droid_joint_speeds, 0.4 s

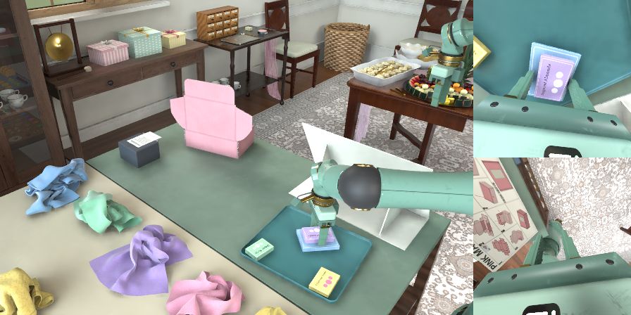R joints 145 34 -114 104 159 -106 94, 450 -160 1126, -1 -1 -100, 0 -100 1, 34. L joints 108 53 -125 99 110 -71 121, 493 317 813, 0 -1 -100, 83 -55 1, 69. Torso joints 267. Base. Camera -50 1092 1625, 66 -55 -52, -64 -77 1

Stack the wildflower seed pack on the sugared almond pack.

[0.00, 0.00, 0.00, 0.00, 0.00, 0.00, 0.00, 0.69, 0.23, 0.08, 0.03, 0.12, 0.19, -0.24, 0.06, 0.37, 0.000, 0.000, 0.000, 0.000]
